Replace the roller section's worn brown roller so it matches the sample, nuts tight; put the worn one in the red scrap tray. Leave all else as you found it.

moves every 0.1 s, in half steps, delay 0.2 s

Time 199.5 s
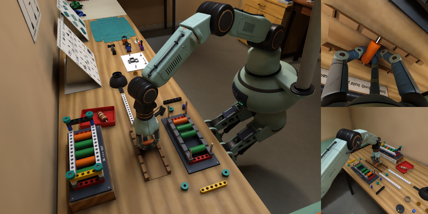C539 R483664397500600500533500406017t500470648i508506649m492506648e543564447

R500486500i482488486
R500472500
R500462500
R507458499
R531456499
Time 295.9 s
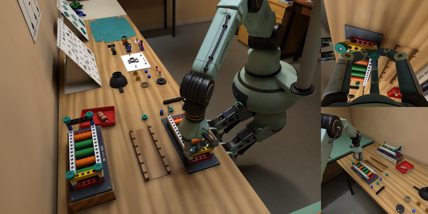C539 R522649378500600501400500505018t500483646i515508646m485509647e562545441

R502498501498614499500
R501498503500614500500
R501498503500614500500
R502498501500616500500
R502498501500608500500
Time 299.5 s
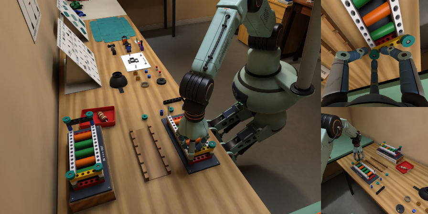C539 R522649379501600501586500448034t500475646i522512646m478512647e562545442

R500500500500390500500
R500500500500434500500
R500500500500478500500
hold
hold
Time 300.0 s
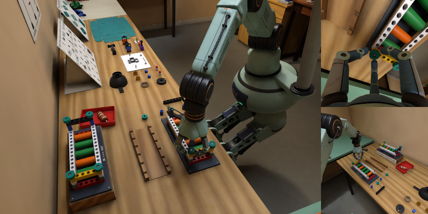C539 R522649379500600500592500539034t500475646i522512646m478512647e562545442

R500500500500502500500t500505500i496498500m505498500
R500500500500504500500
R500500500500506500500t500505500m505498500
R500500500500510500500t500505500i496498500m505497500
R500500500500516500500t500505500i496498500m504497500
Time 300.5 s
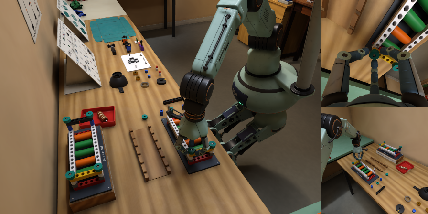C539 R522649379500600500592500539028t500478647i520511646m481511647e562545442

R500500500500526500500t500499500i496498500m505497500
R500500500500562500500t500503499i497498499m504497498
R500502500500598500500t500510495i489494494m512492493
R500502500500612500500t500516492i482491489m518488488
R500500500500616500500t500517491i480490488m519486487
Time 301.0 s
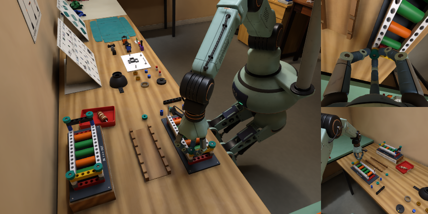C539 R522649379500600500599500512022t500480647i517509647m485510648e562545442

R500500500500616500500t500516492i481490489
R500498500500618500500i482490489
R502498501500618500500
R502498501500616500500
R502498501500616500500
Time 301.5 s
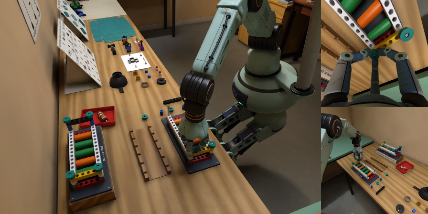C539 R522649379500600500557500418018t500483646i515509646m486510646e562545442

R502498501500618500500
R502498501498616499500m517485488
R502498501498616499500
R502498501500616500500
R502498501500616500500
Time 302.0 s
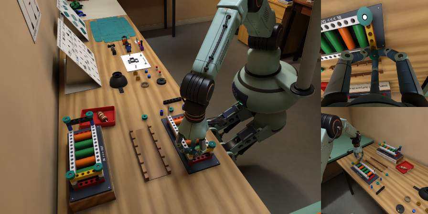C539 R521649379500600501453500412018t500483646i515509646m486510646e562545442

R503498499500616500500m516483488
R501498498498620499500
R501498498498618499500i480493490m514480488
R501498498499614502500
R500500500500490500500i478496489m511478488
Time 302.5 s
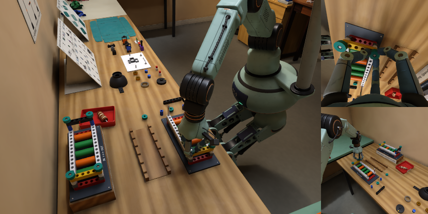C539 R521650379500600501400500501018t500482646i517506646m488512646e562545442

Ri476498488
hold
Ri478494489m516487489
hold
Rt500513494i482493491m515489491
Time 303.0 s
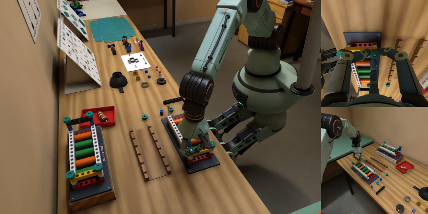C539 R522650379501600501402500519018t500483646i516508646m485505646e562545442

Rt500506498i492498497m506495497
R500498500t500499500i500501500m499500500
R500496500t500497500i502502500m497501500
R500496500t500495500i503503500m496502500
Rt500492500i506505500m492505500
R500498500m494506500
Ri503503500
hold
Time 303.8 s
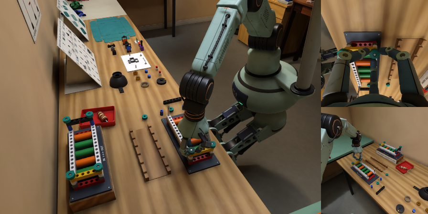C539 R522649379501600501402500519028t500477646i520511646m481508646e562545442

Rt500502500i497499500m502500500
R500486500t500503499i496498499m504499499
R500468500t500502500i499499500m502500500
R501456507t500504499i496498499m504498499
R501452519500498500500t500500501i500500501m500500501
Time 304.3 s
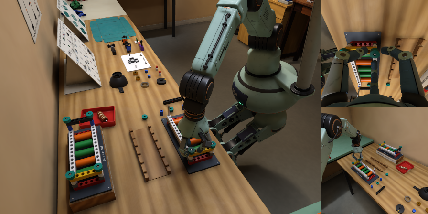C539 R522648379501600501402500519034t500475646i522512646m478512646e563544442

R499454546500496500500t500503499i495497499m504497499
R500458573500492500500t500499501i501501501m499501501
R500464592500490500500
R501472599501490498500
R502480602503490499500
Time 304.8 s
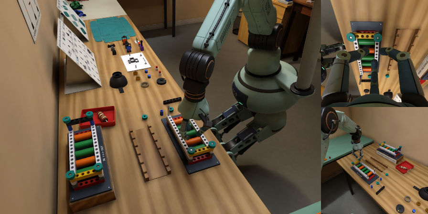C539 R522636389500600500401500516027t500477646i518511646m481511646e566534452

R502486602502490501500m499500500
R501492604500490500500
R501498604501492498500
R502506602503492499500
R502512602503490499500
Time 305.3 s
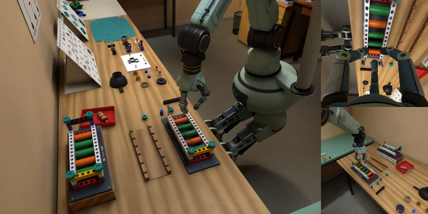C539 R522631416500600499400500506032t500476647i521512647m479512647e572522470

R502522598502490501500
R501534595502490501500
R500552585503492499500
R500568576501492498500
R501578556500494500500
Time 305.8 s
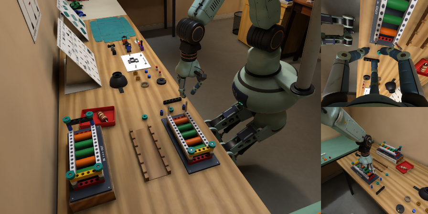C539 R523636444500600500400500498032t500476647i521512647m479512647e577517481

R501582535
R502568517502498501500
R501546505
R500524500
hold
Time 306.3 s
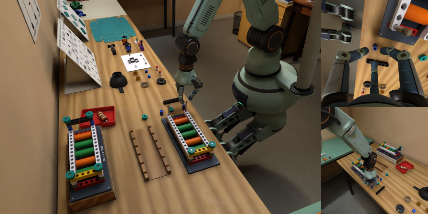C539 R523655457501600500400501493032t500476647i521512647m479512647e567522479

hold
hold
hold
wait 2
R497512501t500506500i495497500m504498500
R496524500
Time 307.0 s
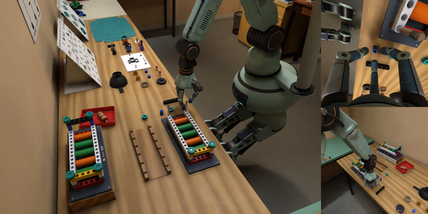C539 R523658457501600500400501493032t500476647i521512647m479512647e565524478

R496530500t500506500m504498500
R497528501t500506500i495497500m505497500
R502518501t500506500i495497500
R500510500t500506500i495497500m504497500
R500504500t500506500i495497500m505497500
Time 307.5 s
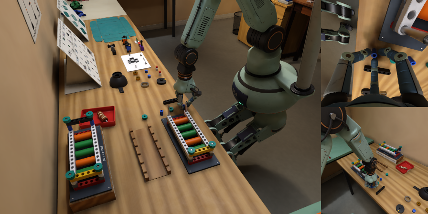C539 R522665457501600500400501493018t500484647i515509647m484509647e560527477

Ri495497500m505497500
Rt500503498i496497498m503498498
Rt500508495i490494493m509495494
Rt500513493i484490489m515492490
Rt500514493i483490489m516491490
